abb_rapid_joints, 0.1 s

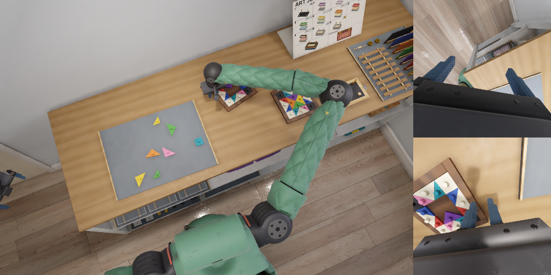R joints 120 51 -122 110 -76 77 53, 732 -279 858, 0 0 -100, 1 100 0, 24. L joints 132 87 -106 109 -79 114 -108, 559 632 1044, 0 0 -100, 74 -67 0, 110. Torso joints 460. Camera 102 7 2222, 30 -12 -95, -38 -92 -1
T_ROB_R: MoveAbsJ [120.0,51.1,-121.8,110.1,-75.6,76.7,53.0], vmax, fine, tool0;
T_ROB_R: g_MoveTo 23.8;
T_ROB_L: MoveAbsJ [132.4,87.2,-105.6,109.2,-79.0,114.1,-108.1], vmax, fine, tool0;
T_ROB_L: g_MoveTo 110.0;
Set_torso [460.3];

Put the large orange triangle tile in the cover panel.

T_ROB_R: MoveAbsJ [119.5,48.0,-120.4,113.1,-75.1,75.9,55.3], vmax, fine, tool0;
